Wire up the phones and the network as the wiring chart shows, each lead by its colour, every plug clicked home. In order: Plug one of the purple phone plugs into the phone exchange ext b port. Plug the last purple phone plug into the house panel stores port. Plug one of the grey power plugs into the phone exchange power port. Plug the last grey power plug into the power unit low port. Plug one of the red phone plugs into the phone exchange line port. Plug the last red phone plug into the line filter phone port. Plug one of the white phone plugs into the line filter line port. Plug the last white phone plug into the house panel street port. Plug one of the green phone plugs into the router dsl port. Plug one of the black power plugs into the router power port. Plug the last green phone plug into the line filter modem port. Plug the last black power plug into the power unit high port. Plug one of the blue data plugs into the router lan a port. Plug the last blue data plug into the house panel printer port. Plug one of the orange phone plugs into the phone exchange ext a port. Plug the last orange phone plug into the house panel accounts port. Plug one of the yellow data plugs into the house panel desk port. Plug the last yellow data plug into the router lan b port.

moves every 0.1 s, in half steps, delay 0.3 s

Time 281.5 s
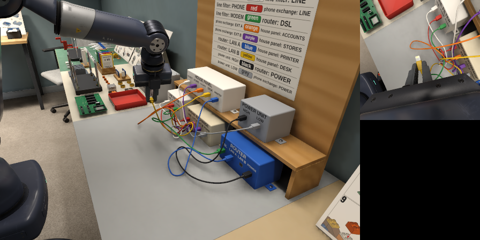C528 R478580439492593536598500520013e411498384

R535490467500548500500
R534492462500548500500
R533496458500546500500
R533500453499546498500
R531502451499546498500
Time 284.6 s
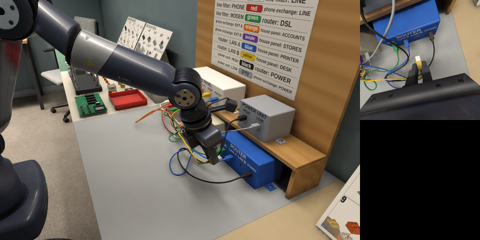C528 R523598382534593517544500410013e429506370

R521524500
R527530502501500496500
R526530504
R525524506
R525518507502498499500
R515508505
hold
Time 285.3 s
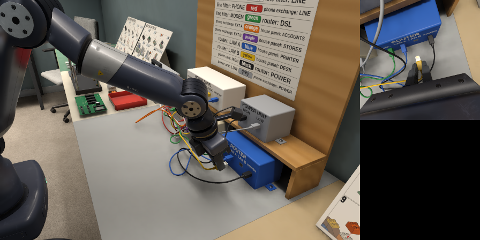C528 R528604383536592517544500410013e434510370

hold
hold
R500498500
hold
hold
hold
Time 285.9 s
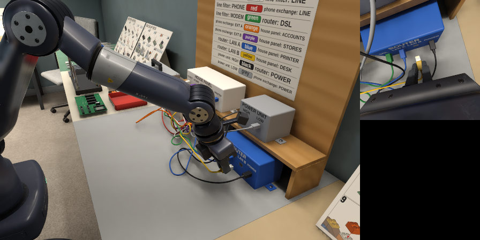C528 R532607384536591519545501411013e438513371

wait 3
R502498501
R506498500
R510500501
R510500501
R508498502
R508498502
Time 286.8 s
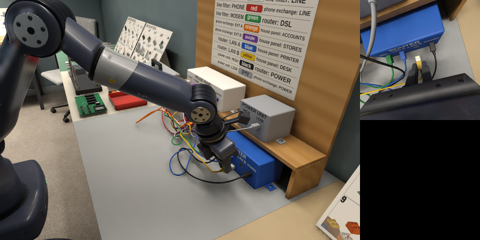C528 R533607384536591519545501411013e438514371

R508498502
R510498503
R510498503
R508500502
R508498502
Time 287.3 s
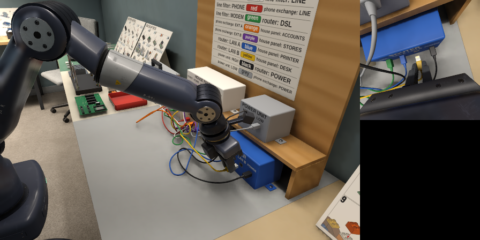C528 R536607385536591519545501411013e441516371

R507498504
R507498504
R507498504
R510498503
R512498503
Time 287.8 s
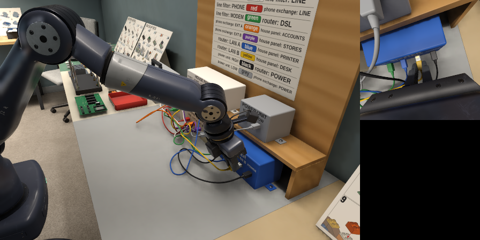C528 R539607387536591519545501411013e442517372

R511496505
R511496505
R513496506
R515496506
R517496507
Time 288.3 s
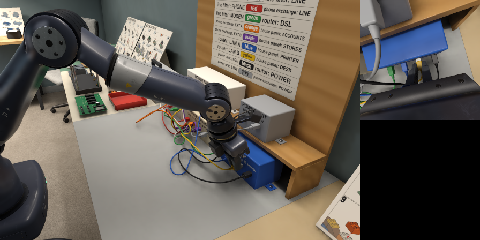C528 R540607387535592518545501411013e444519372

R519496508
hold
R513496506
hold
hold
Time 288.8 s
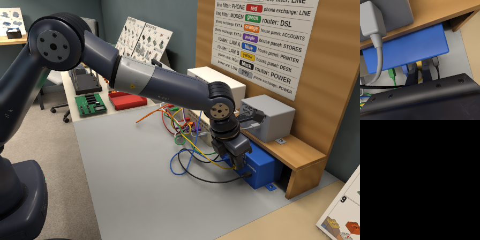C528 R542607388534592518545501411013e445521373

R510496503
R506496502
R500496500
R497496497
R495496496
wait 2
R498498499
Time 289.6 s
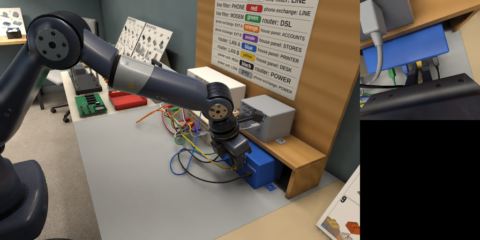C528 R542607388536592518545501411013e444520373

hold
hold
hold
R498498499
hold
hold
hold
R498498499500500500512
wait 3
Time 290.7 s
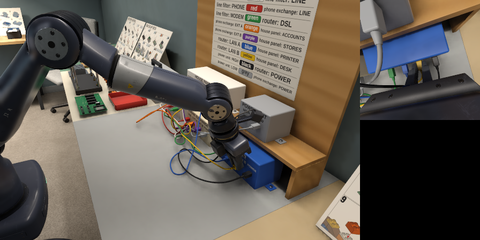C528 R542607388536591519545501411013e444520373

hold
R493486496
R486468492
R478450489
R476440489
R477438487
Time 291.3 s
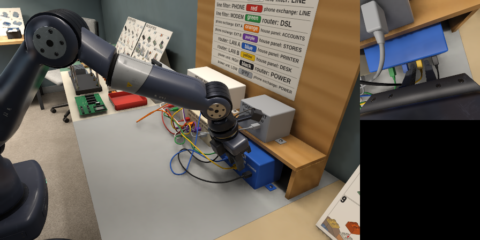C528 R541605387536591519545501411025e444519372

R477438487
R474436488
R474436490500500500510
R472436502501500498500
R468438524502496494524
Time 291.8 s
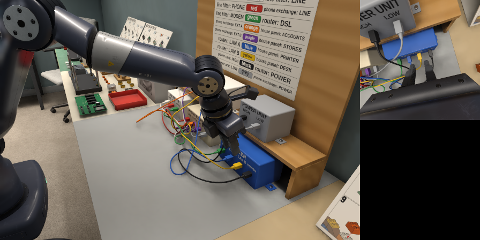C528 R535589384536591519545501411025e435511371

R464444552505492489500
R461454574508492488526
R460458584508490486500
R460462586508490486527
R459462588511490484500
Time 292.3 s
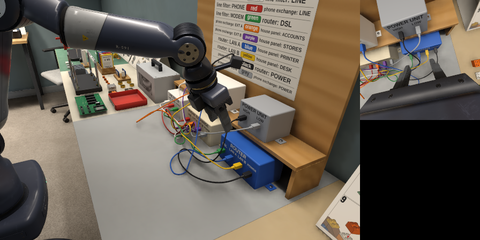C528 R526574391541589523548500412057e423503372

R460462586511488484525
R461462582510488486500
R464464579510490488514
R470470564507492490500
R479478544504494493500
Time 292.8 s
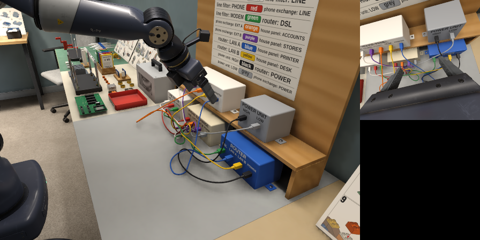C528 R515563415550580534556500417101e408496376

R487488523503498497500
hold
hold
hold
hold
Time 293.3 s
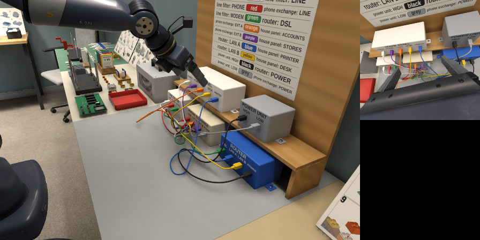C528 R509558428553574540560500420110e401494377

hold
hold
hold
hold
hold
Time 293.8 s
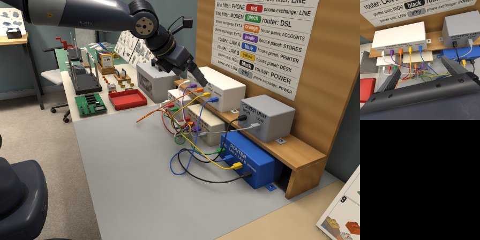C528 R509558428553574540560500420110e401494377

hold
hold
R500498500
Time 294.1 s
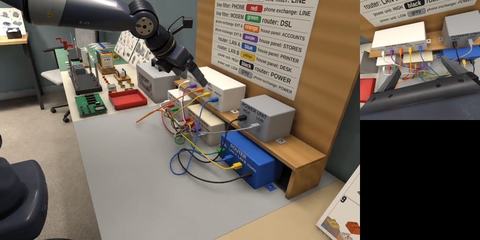C528 R509558428553574540560500420110e401494377

done
